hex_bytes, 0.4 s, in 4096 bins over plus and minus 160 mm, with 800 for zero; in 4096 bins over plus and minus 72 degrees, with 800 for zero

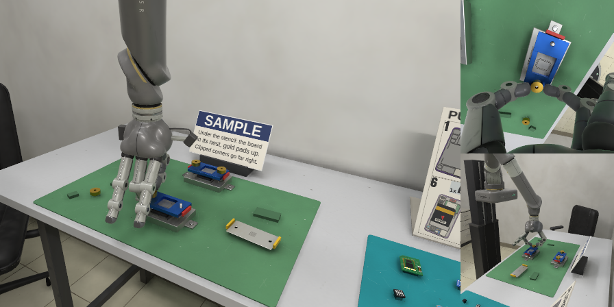R -156 380 616, 0 100 0, -18 0 -98, 22, tips 0 -24 158, 30 125 157, 0 21 160, -30 119 162. Camera 1254, 2 41 91, 100 -6 0

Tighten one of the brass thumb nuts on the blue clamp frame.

80080080080080081AEBC80083D7F28008008008007BF8018008137EA
